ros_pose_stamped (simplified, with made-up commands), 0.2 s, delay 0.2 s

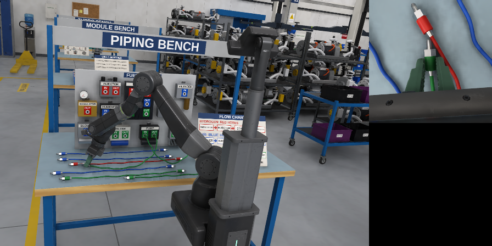R 514 471 18, 16 36 -92, 90 -43 -1, 17. Base. Camera -1044 588 753, 89 -35 -30, -34 -94 11
pose: {position: {x: 0.5144, y: 0.4709, z: 0.0183}, orientation: {x: -0.828, y: -0.523, z: -0.167, w: 0.110}}
gripper: {position: 0.0167}
base: {forward: 0.0000, left: 0.0000, turn_left: 0.000}

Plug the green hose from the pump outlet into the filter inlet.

pose: {position: {x: 0.5193, y: 0.4658, z: 0.0343}, orientation: {x: -0.840, y: -0.505, z: -0.169, w: 0.106}}
gripper: {position: 0.0002}
